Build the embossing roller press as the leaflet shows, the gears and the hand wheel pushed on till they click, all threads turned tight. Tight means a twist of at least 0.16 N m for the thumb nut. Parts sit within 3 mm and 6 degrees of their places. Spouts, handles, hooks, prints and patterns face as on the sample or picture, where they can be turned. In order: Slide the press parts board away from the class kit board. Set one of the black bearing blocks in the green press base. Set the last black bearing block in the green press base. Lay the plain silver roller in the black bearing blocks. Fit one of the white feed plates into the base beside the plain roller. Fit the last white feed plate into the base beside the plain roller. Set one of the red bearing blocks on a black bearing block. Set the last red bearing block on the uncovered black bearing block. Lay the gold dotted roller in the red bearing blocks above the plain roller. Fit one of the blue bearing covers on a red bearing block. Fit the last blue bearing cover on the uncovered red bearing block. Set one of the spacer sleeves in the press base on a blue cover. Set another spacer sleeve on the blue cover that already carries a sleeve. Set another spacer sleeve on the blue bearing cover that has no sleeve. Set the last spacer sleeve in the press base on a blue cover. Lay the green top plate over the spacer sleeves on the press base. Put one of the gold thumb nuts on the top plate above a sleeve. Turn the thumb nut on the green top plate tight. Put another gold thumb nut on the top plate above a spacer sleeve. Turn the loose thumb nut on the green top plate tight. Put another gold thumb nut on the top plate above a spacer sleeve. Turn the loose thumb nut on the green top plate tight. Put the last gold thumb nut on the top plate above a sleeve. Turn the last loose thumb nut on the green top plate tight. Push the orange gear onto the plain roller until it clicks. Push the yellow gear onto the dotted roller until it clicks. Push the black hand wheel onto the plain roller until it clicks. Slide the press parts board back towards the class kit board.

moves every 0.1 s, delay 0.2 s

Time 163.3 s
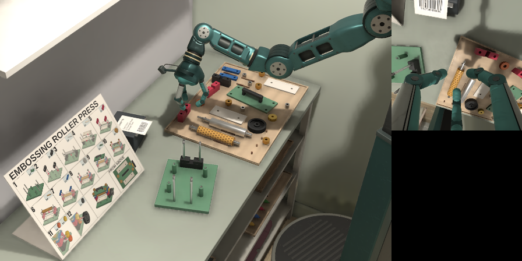C540 R497785627499600496563504578045t500469653i527515653m473515652e570743623

R514512557501518500500
R517512556501518499500
R519511555501518499500
R521512555501518500500
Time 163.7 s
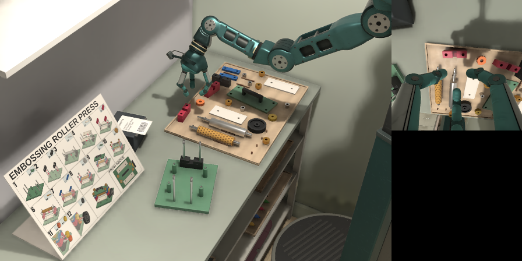C540 R502790651499600497581502558045t500469653i527515653m473515652e575743634

R524512554501518500500
R527513552501517499500
R529512550501517499500
R530512547501516499500
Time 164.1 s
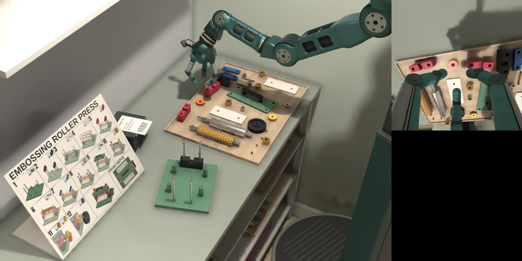C540 R510795674499600498594501535045t500469653i527515653m473515652e581744643

R528511541501514500500
R525509534501513500500
R522508527501510499500
R517506520501507499500
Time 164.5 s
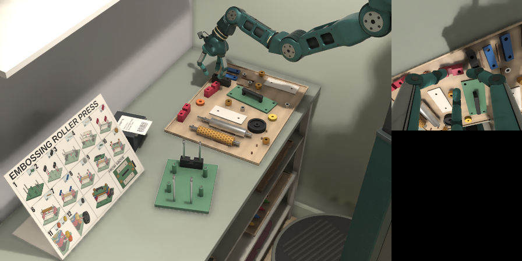C540 R522800693500600499599500513045t500469653i527515653m473515652e587744650

R509503511501504500500
R503501504
hold
hold
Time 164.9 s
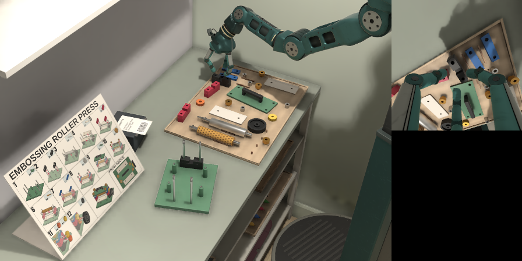C540 R528802701500600499600500504045t500469653i527515653m473515652e591745653

R499513499
R499526499
R500530498500499500500
R500525500
R500515500
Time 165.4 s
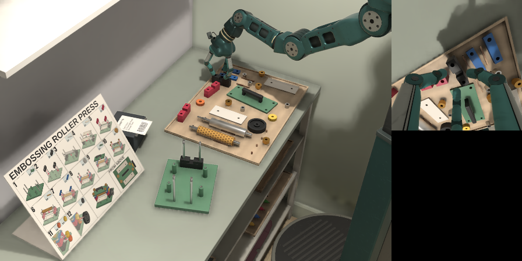C540 R528808700500600500600500504045t500469652i527515653m473515652e591745654

R500505500
R500500500
Rt500503500i497498500m502499500
Rt500509500i492495500m507496500
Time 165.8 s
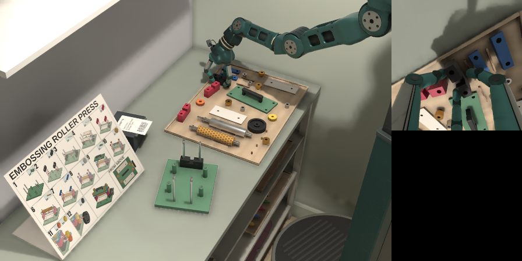C540 R528815700500600500600500505045t500469653i527515653m473515652e590743654

Rt500507500i495497499m505497500
Rt500504498i494496497m506497498
Rt500507497i490494496m510494496
Rt500509497i488493495m512493495
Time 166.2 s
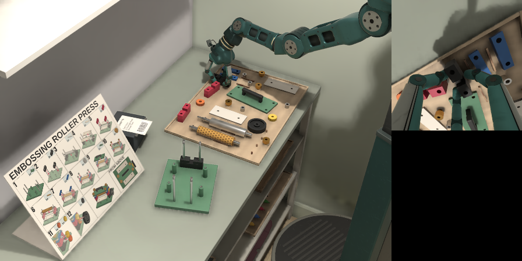C540 R528815700500600500600500505033t500476653i521512653m478513652e590744654

Rt500508498m510494497
Rm508495497
R500499500
R500497500
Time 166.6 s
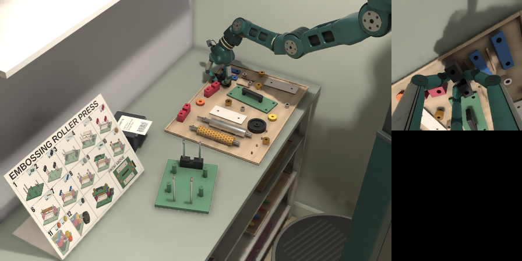C540 R528815700500600500600500505025t500480651i520512652m483510651e590744654

R500494500
R500490500
R499487500
R500485500
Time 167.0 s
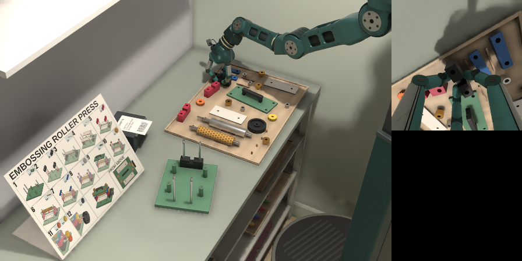C540 R528813700500600500600500505024t500481651i520512652m484509651e590744654

R500486500
R501491500
hold
hold
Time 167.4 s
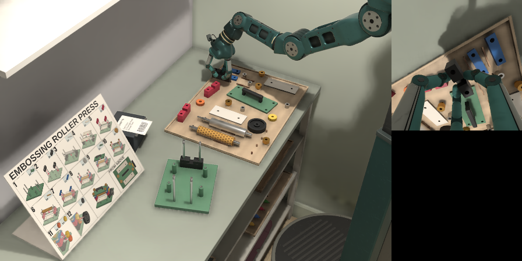C540 R528808700500600500600500505024t500481651i520512652m484509651e591745653

hold
R498486499
R495472495
R484467483500501499500
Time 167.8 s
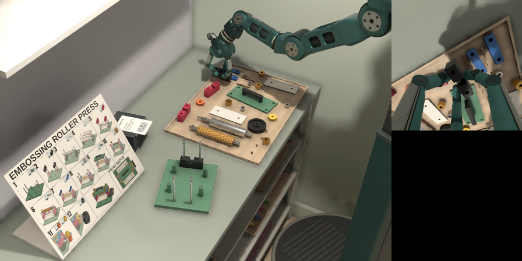C540 R528807700500600500600500505024t500481651i520512652m484509651e591745653

R473471470500501498500
R465475461500502497500
R463480456500502498500
R464483452500503499500
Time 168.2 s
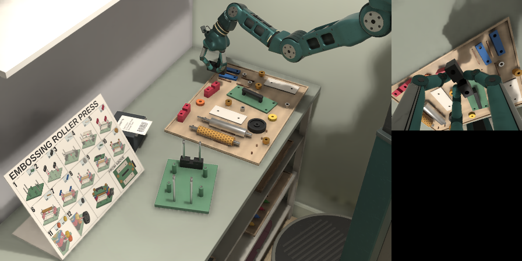C540 R522795694501600500600499504024t500481651i520512652m484509651e587745650

R467484451500503500500
R469484450500503500500
R471486451500503501500
R474488455500502502500
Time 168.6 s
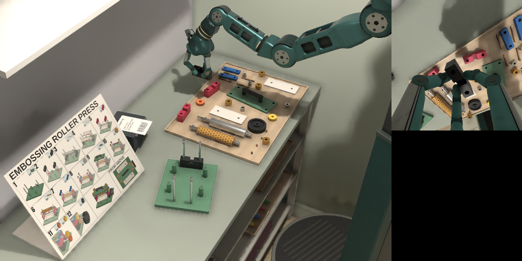C540 R507788674503600500600497500024t500481651i520512652m484509651e579743640

R479490461500502502500
R484492468
R489494475500501501500
R494496487
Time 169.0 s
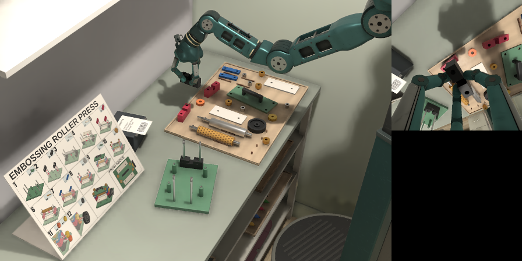C540 R496782653501600500600499496024t500481651i520512652m484509651e573743631

hold
R500500500
hold
hold
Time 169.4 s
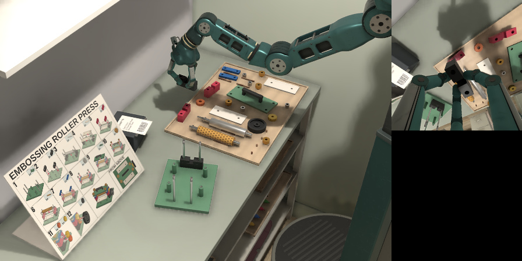C540 R494781648501600500600500496024t500481651i520512652m484509651e571742627

hold
B499500497
B496500486
B491500471
R502499501 B486501455
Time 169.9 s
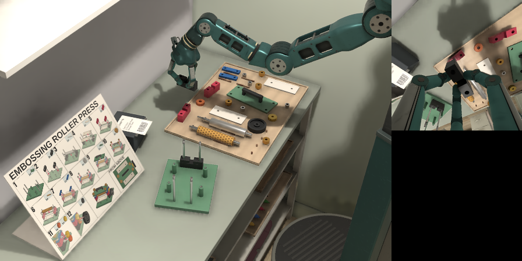C540 R494781649501600500600499495024t500481651i520512652m484509651e571742627

R503498501 B483501443
R503498501500501501500 B480501433
B478501428
R500500501 B477502424
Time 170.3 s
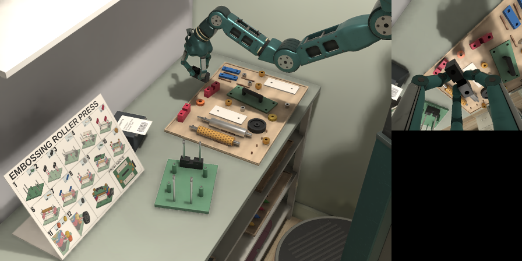C540 R507781665501600500598500481024t500481651i520512652m484509651e579742632

B477502425
B478501430
B481501439
R499500499 B484501447
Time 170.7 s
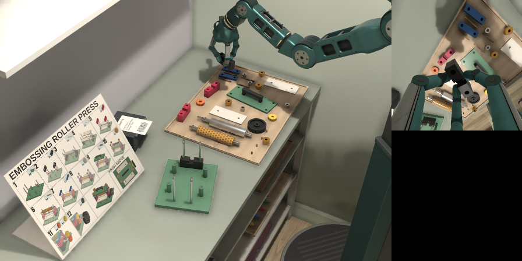C540 R532781686500600500592500460024t500481651i520512652m484509651e595742638

B488501460
R498501500 B492500475
R498500499 B496500492
R498500499 B495500507
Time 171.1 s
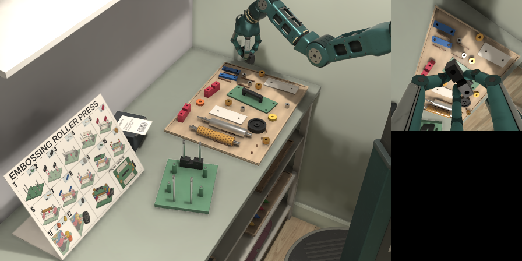C540 R551781696500600500585500447024t500481651i520512652m484509651e608742640

B489500523
R499500498500499499500 B481500539
B473499552
R499497495 B467498564
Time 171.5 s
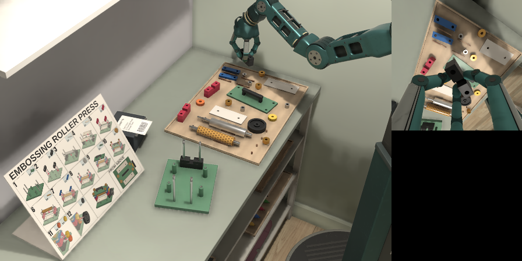C540 R547782690500600500587500450024t500481651i520512652m484509651e607743636

B463498571
B461498575
B460497576
B461497575
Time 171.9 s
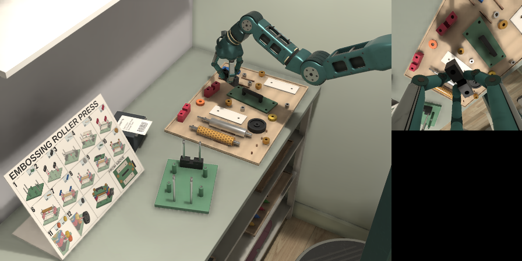C540 R532781658501600500594499465024t500481651i520512652m484509651e599742614

B464498569
B468498560
B474499550
B481499537
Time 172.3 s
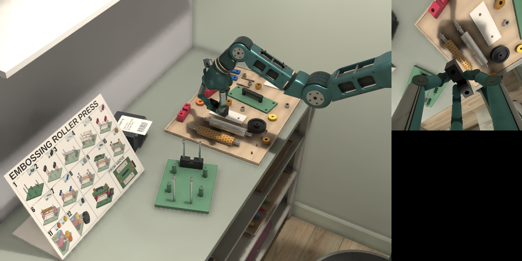C540 R520781608501600501599499488024t500481651i520512652m484509651e595742585

R500500504 B489499521
B497500510
R500501504 B504500512
R500501503499500500500 B511500527
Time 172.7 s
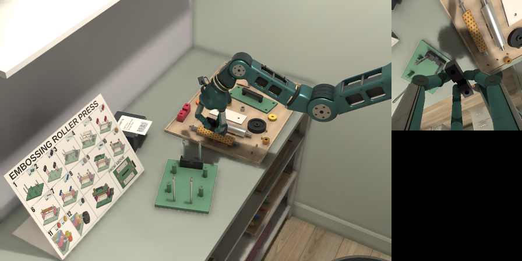C540 R518781588500600501600500498024t500481651i520512652m484509651e596742569

R499501500 B517500546
R498500498 B523501559
R498500497 B526501569
B527501571
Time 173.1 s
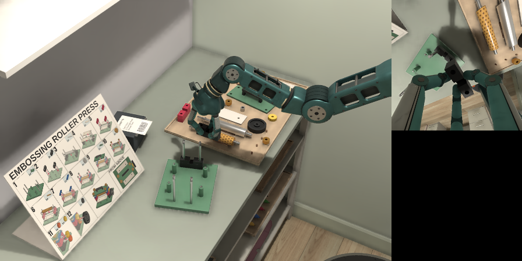C540 R511781578500600500600500507024t500481651i520512652m484509651e591742567

B525501569
B523501563
B519501552
R501499500 B513500536
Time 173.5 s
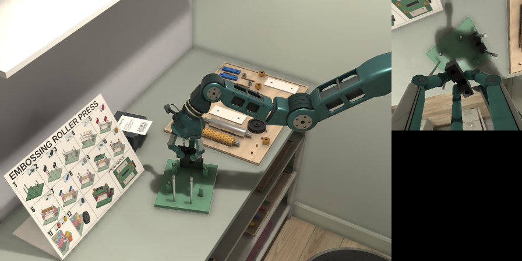C540 R497781552501600500596499526024t500481651i520512652m484509651e578742558

B506500518
R501499502
hold
hold
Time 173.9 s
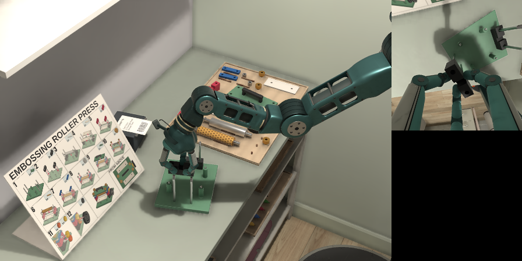C540 R492781540501600500594499535024t500481651i520512652m484509651e572742551

hold
hold
hold
hold
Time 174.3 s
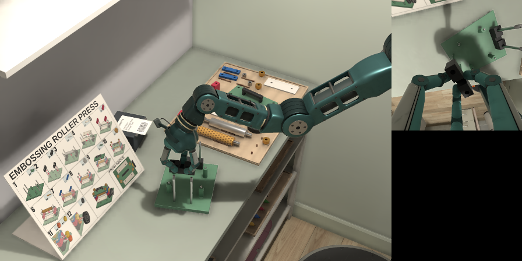C540 R493781540500600500594500535024t500481651i520512652m484509651e572742551

hold
hold
R501501497501500500500
R501502495503500500500
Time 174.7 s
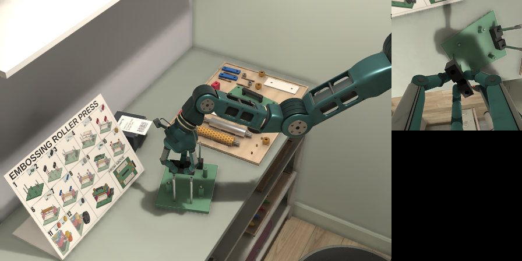C540 R493781541500600500594500535024t500481651i520512652m484509651e572742551

R501503495
R501503496502500500500
R501504498
R501505500
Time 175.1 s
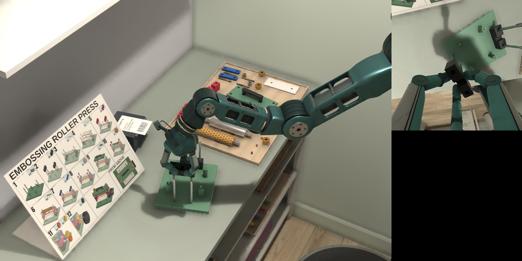C540 R493782539500600503594499535024t500481651i520512652m484509651e573742550

R500505501
R500505500
R500505500
hold
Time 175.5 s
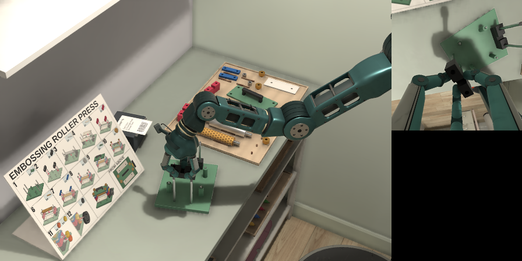C540 R493784539501600504594498535024t500481651i520512652m484509651e573743549

R500501500
hold
hold
R500512500
R500525500
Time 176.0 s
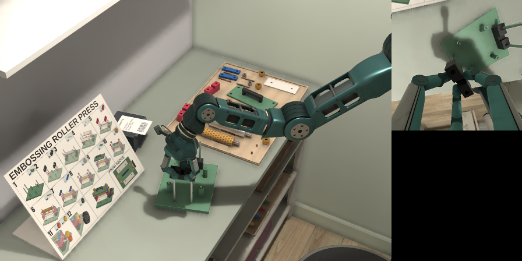C540 R493786539500600504594498535024t500481651i520512652m484509651e574743549

R501535500
R500536500
R500537500
R500535500
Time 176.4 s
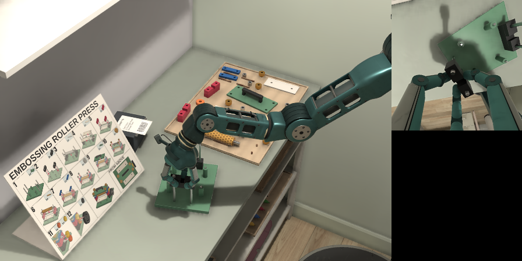C540 R493796539501600504594498535024t500481651i520512652m484509651e575745549

R500530500
R500524500t500504498
R500513500t500501499i492495496m503498498
Rt500496501i498499499m497502501
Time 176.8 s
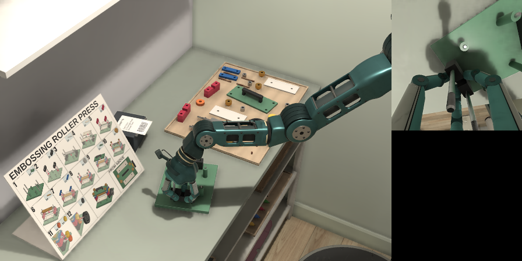C540 R493810539501600504594498535024t500481651i520512652m484509651e575745549

Rt500493501i502501500m493504501
Rt500493502i503502501m493504502
Rt500494501i502501500m494504501
Rt500498501m498501501
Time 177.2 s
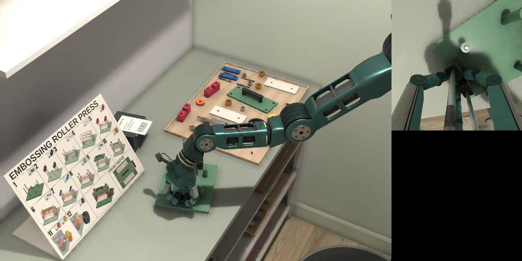C540 R493812539500600504594498535032t500476652i522513652m480512652e575745549

hold
Rt500501500
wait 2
R500486500
R500472500
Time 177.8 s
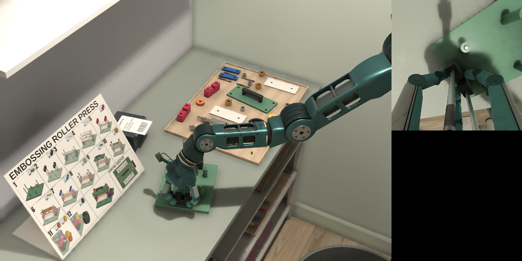C540 R493812539500600504594498535037t500473653i523513652m477514653e575745549

R500463500
R501461501
R500460500
R499460501t500497500i502501500m498501500
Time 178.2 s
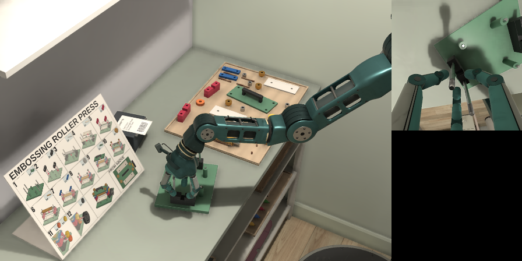C540 R493801539500600504594499535037t500473653i523513652m477514653e576746550

R500460501t500492500i507504500m493504500
R501462506t500490500i509505500m491505500
R507472523500502499500
R512482542499504499500
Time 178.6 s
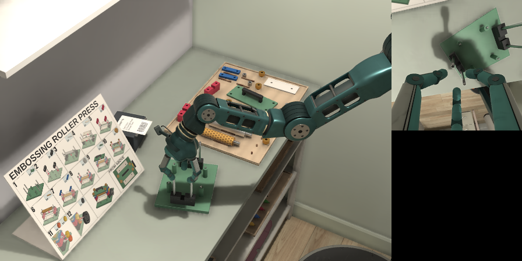C540 R493786539500600504594499535042t500470653i525515652m475515653e574744549

R518493554498506499500
R522499556498506499500
R526503555499506499500
R528504552499506499500
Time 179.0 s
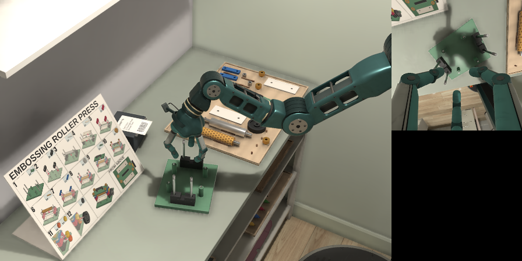C540 R499778557501600502596499529058t500463653i532519652m468519653e575745557

R531505550499505499500
R534506549499505499500
R537506547500505500500
R540506544500505500500
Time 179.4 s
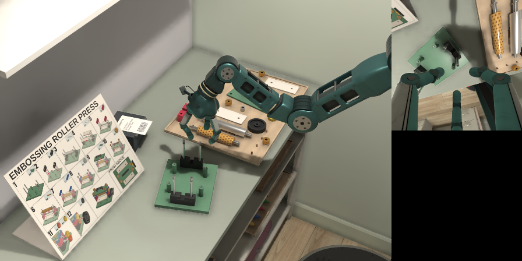C540 R510779579501600500598499521058t500463653i532519652m468519653e582752568

R543507541500505500500
R544509538500505500500
R546511535500505500500
R548514532500505500500
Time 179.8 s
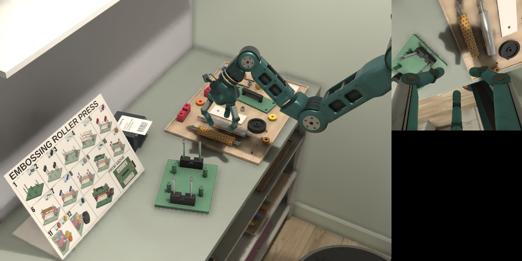C540 R527782597501600499599500514058t500463653i532519652m468519653e593759576

R548518528500505500500
R546523523501504500500
R538527516501503500500
R528530510501503500500
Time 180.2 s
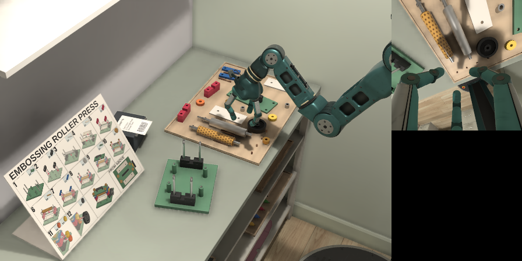C540 R544788609500600499600500507058t500463653i532519652m468519653e608766579

R517529505
R509525502
R503515500
hold
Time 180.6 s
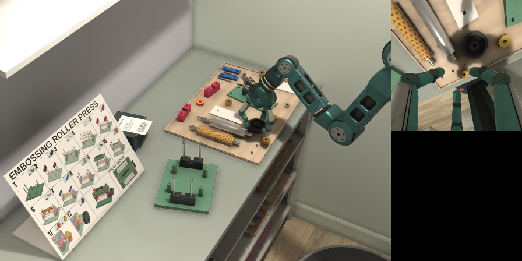C540 R557801614499600500600501503058t500463653i532519652m468519653e619771575

hold
hold
B504500500
R500500500 B516500500
B532500500
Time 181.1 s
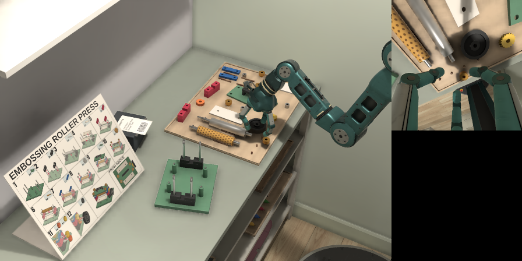C540 R558803615499600500600501503058t500463653i532519652m468519653e621772574

B546500502
B551500502
B549500502
B538500502
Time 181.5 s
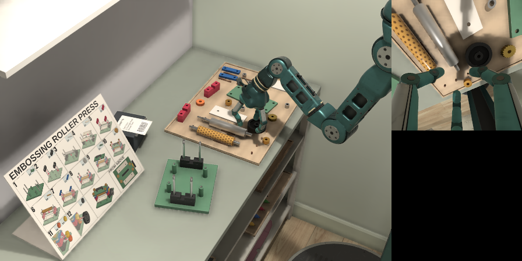C540 R549803620499600501600501503058t500463653i532519652m468519653e611772580

B522500502
hold
hold
hold
